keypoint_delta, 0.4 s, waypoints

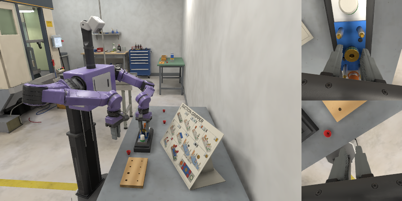R -197 527 916, 0 100 0, -47 0 -88, 18. L -55 601 1118, 0 100 0, -94 0 33, 36. Base. Camera 689, -1 34 94, 100 2 0

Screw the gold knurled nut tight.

R500500500 L500500500492500477508500521 B500500500
